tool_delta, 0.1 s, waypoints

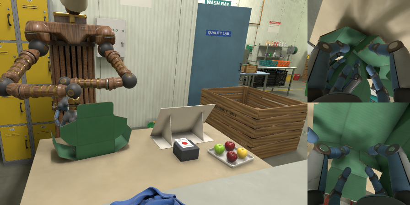R -423 574 1108, -3 100 5, 10 5 -99, 65, tips 0 -46 179, 46 0 179, 0 39 177, -46 0 179. L -490 546 1201, 25 85 -47, -39 53 75, 75, tips 0 48 180, 46 0 179, 0 -46 179, -46 0 178. Base. Camera 682, 2 29 96, 100 -5 0

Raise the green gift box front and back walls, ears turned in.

R497494508495502500512t500500500i500501501m500512504r500500500 L458514440500500500498t500497499i500500500m500501500r500500500 B500500500
